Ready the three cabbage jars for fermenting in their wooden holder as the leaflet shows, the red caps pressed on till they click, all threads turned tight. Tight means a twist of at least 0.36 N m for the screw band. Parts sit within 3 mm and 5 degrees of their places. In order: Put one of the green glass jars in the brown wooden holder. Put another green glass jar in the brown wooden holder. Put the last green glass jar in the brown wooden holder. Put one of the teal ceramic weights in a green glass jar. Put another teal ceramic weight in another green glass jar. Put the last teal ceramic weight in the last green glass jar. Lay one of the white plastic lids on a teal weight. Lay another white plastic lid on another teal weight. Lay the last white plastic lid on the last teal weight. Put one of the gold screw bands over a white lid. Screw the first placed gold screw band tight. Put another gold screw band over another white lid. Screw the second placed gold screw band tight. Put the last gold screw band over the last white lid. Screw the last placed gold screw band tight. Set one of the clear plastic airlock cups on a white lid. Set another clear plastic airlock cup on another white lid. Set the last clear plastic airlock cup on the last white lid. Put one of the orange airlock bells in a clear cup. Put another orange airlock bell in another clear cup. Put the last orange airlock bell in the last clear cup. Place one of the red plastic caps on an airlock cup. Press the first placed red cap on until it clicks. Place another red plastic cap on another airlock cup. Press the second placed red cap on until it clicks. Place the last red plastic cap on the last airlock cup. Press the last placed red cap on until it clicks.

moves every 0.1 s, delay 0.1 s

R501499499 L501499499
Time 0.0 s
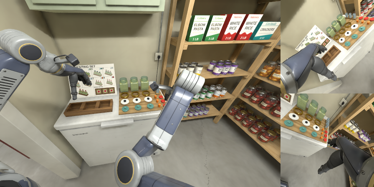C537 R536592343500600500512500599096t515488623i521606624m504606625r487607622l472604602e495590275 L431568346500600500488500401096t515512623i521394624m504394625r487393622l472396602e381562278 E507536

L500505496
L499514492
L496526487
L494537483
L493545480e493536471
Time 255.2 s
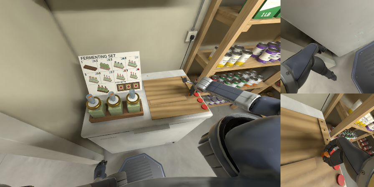C552 R596649366500600500551500586014t515532624i524561625m506560625r490540562l479539556e617569277 L433742249500600500524500403096t515512623i521394624m504394625r487393622l472396602e476629235 E486552

R469476490500495500500t501509498i499494498r500500497l500500498e501487501
R457476487500492500500m500496498l500500498e500486504
R452476486500491500500t501510498r500501498l500500498e498488508
R452476486500492500500r500501498l500501498e496489512
R453476486500492500500e496490514
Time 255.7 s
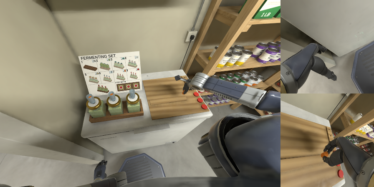C552 R577636360500600501540499592013t515532624i524560625m506559625r490540558l479540553e617563279 L433742249500600500524500403096t515512623i521394624m504394625r487393622l472396602e476629235 E486552

R453476486499491500500e494488516
R452476486499491501500r499501499l500501499e492489519
R452477486500491500500e488490523
R453477487500491500500e486489525
R453476487500491500500r500502499e484491526
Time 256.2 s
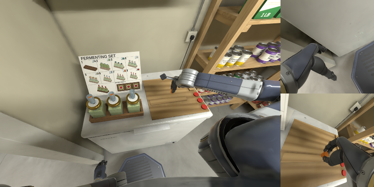C552 R551623353500600501524499597013t515532624i524561625m507559625r490541556l478541551e613557289 L433742249500600500524500403096t515512623i521394624m504394625r487393622l472396602e475628235 E486552

R453476486500491500500e481489528
R452477485499491500500e477489530
R452476486500492500500e473488531
R452476486500492501500e471489529
R453476486500491501500e470488526
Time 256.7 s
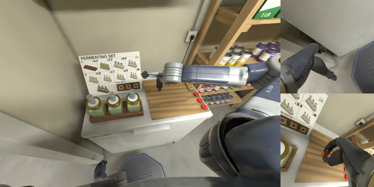C552 R525611346500600501508499600013t515532624i524561625m507559625r490543556l478541551e602551304 L433742249500600500524500403096t515512623i521394624m504394625r487393622l472396602e476629235 E486552

R453477486500491500500e466487526
R453477487500491500500e462490525
R453478487500491500500e460489522
R453481486500492500500e459491520
R459488487500493500500e463492515
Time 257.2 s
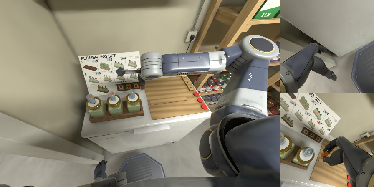C552 R499598339500600501491499600013t515532624i524561625m507559625r490543556l478541551e582544318 L433742249500600500524500403096t515512623i521394624m504394625r487393622l472396602e476629235 E486552

R471497491499495500500
R483501495500497501500
R494501497500498501500
hold
hold
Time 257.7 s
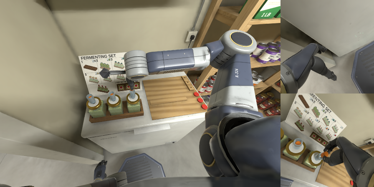C552 R488597336500600500484500599013t515532624i524561625m507559625r490543556l478541551e570542323 L433742249500600500524500403096t515512623i521394624m504394625r487393622l472396602e476629235 E486552

R500500499
hold
hold
R501500499
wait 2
R500500499
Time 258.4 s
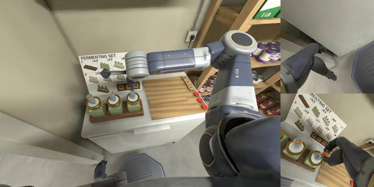C552 R488597336499600500484500599013t515532624i524561625m507559625r490543556l478541551e570543323 L433742249500600500524500403096t515512623i521394624m504394625r487393622l472396602e476629235 E486552

hold
R500500499
R500505498
R500510497500501499500
R500512497
R500511499
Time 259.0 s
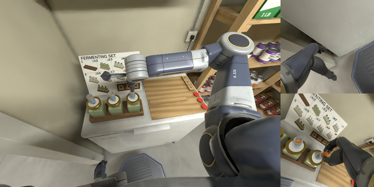C552 R488600336500600500485500599013t515532624i524561625m507559625r490543556l478541551e570544324 L433742249500600500524500403096t515512623i521394624m504394625r487393622l472396602e476629235 E486552

R500507499
hold
hold
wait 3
R500498499
hold
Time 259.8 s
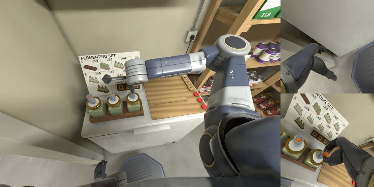C552 R488603336500600500485500599013t515532624i524561625m507559625r490543556l478541551e569546324 L433742249500600500524500403096t515512623i521394624m504394625r487393622l472396602e476629235 E486552

hold
hold
Rt500505498i500497499m500498499
Rt499500500i500499500m500499500
R500500499t500499500i500502500m500501500
Rt500498500i500503500m500503500
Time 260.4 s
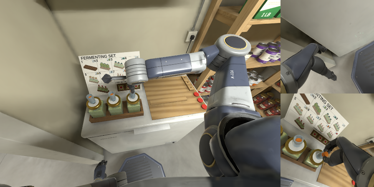C552 R488603336500600500485500599014t515531624i524561625m507560625r490543556l478541551e569546324 L433742249500600500524500403096t515512623i521394624m504394625r487393622l472396602e476629235 E486552

Rt501497500i500504500m500504500
Rt500494500i500506500m500507500r500499502l500499501
Rt500496500r500497503l500498505
Rm500504500r500498506l500499504
Rr500499504
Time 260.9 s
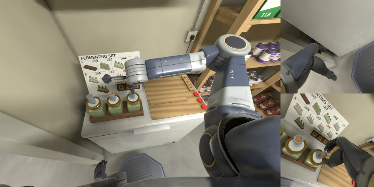C552 R488603336500600500485500599027t515525624i524567625m507567625r490541557l478540552e569546324 L433742249500600500524500403096t515512623i521394624m504394625r487393622l472396602e476629235 E486552

Rl501499504
R503496499t500492500i499508500m500508500r500500502l501499504
R508489499500501500500t500488500i499512500m500512500r500500502
R521489500500504500500r500500502e518492491
R537496500500507500500i500505500r500500502l500500501e532494485
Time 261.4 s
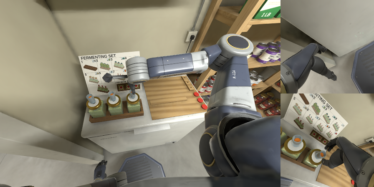C552 R490601336500600500486500599042t515519624i524575625m507575625r490540563l479539558e571545323 L433742249500600500524500403096t515512623i521394624m504394625r487393622l472396602e476629235 E486552

R548505500500510500500r500500502e541501481
R552511500500510500500r500500502e544512478
R551515500500510500500e543518475
R549518501500510500500e541516471
R549519501500510500500e538511466
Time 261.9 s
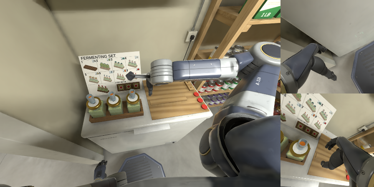C552 R515604336500600500503500600052t514513624i523580625m507580625r490540566l478539559e592548312 L433742249500600500524500403096t515512623i521394624m504394625r487393622l472396602e476629235 E486552

R549520500500510499500
R548520499500510499500
R548521500500511500500e528510459
R548521501500511500500e526507457
R548520500501510499500e520507458
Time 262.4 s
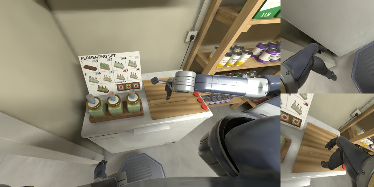C552 R542615337500600500522500597052t514513624i523580625m507580625r490540566l478539559e612554291 L433742249500600500524500403096t515512623i521394624m504394625r487393622l472396602e476628235 E486552

R548520500501510499500e517507458
R548520500500510500500e513506459
R548520501500510500500e510506462
R548520501500510500500e507507465
R548520500500510499500e505508469
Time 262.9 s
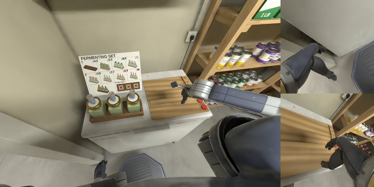C552 R569628338500600500541500591052t514513624i523580625m507580625r490540566l478539559e620558268 L433743249500600500524500403096t515512623i521394624m504394625r487393622l472396602e475629235 E486552

R548520500500511499500e504507474
R548520500501511500500e501507476
R548520500501510500500e500508480
R547519500500510499500e500508486
R546519500500510499500e500508489
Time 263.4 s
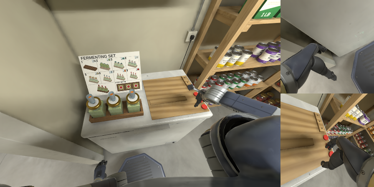C552 R596639339500600500557500582052t514513624i523580625m507580625r490540566l478539559e621562254 L433742249500600500524500403096t515512623i521394624m504394625r487393622l472396602e476629235 E486552

R539516501500508500500e500507492
R528511500501506500500e499505497
R516506499501504499500e500502498
R506502499e500501500
Re500502500
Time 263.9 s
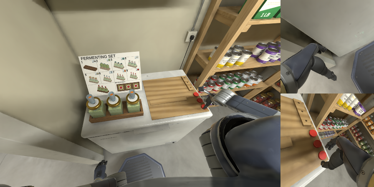C552 R614647339500600500568500573052t514513624i523580625m507580625r490540566l478539559e621565251 L433742249500600500524500403096t515512623i521394624m504394625r487393622l472396602e475629235 E486552

hold
hold
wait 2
R498499499
hold
hold
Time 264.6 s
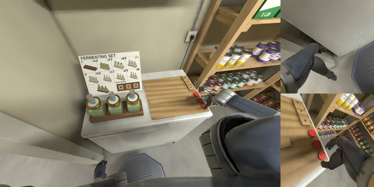C552 R615647339500600500568500573052t514513624i523580625m507580625r490540566l478539559e621565251 L433742249500600500524500403096t515512623i521394624m504394625r487393622l472396602e476629235 E486552

hold
R499506499
R499513499
R499515500500499501500
R499513499
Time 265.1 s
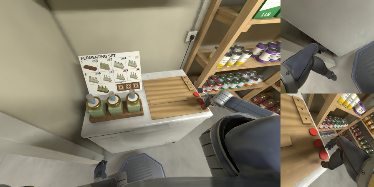C552 R614651339500600500568500573052t514513624i523580625m507580625r490540566l478539559e621568251 L433742249500600500524500403096t515512623i521394624m504394625r487393622l472396602e476629235 E486552

R500508499
hold
hold
Rt501505500i500496500m500496500
Rt501512500i500488500m500488500
Rt500512500
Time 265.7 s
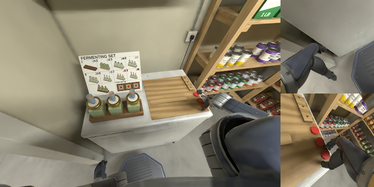C552 R614654339500600500568500574051t515514624i523580625m507579625r490540566l478539559e621571251 L433742249500600500524500403096t515512623i521394624m504394625r487393622l472396602e476629235 E486552

Rt500502500i500498500m500499500
Rt500508498i500498499m499498499r500500498l501500499
Rt501514497i499496499m499494498r500500497l501500497
R499498499t501516497i499493499r500500497
R498490499t501515497i499491499m500491498r500500497l501500497
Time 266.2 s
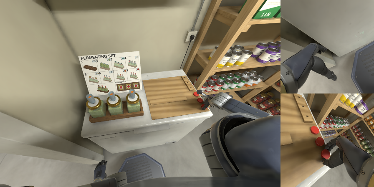C552 R614654339500600500568500574033t515524624i524573625m506572625r490540564l479539558e621571251 L433742249500600500524500403096t515512623i521394624m504394625r487393622l472396602e476629235 E486552

R495480499i499490498r500500497e502484499
R480474498500497500500t501515496m500491497r500500497l501500498
R463473496500495500500r500500497l500500498
R453475496500493500500e501490508
R451477496500493500500t501516496m500492498r500501497l500501498e500491515
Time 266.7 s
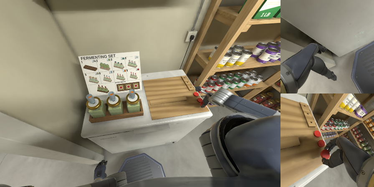C552 R606644339499600500565500576032t515524624i524571625m506571625r490540560l479539554e621565251 L433742249500600500524500403096t515512623i521394624m504394625r487393622l472396602e475629235 E486552

R451478496499493500500e500493519
R450479496499493500500e500494523
R450478496500493500500r499501499l500501499e498495528
R450478496500492500500e496497532
R450478496500492500500e494498537
